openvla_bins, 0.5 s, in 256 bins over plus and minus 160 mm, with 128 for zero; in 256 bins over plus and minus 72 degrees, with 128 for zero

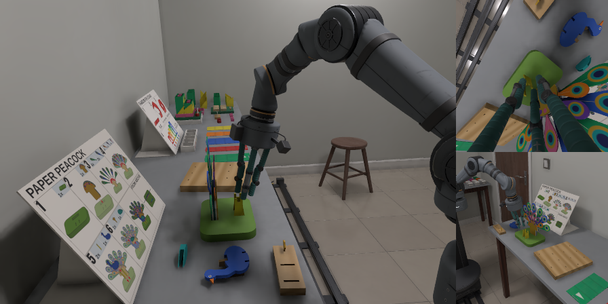R 45 105 836, -19 93 31, -12 29 -95, 27. Base. Camera 476, -4 -95 -32

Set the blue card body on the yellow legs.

135 137 56 120 189 139 86 128 128 128
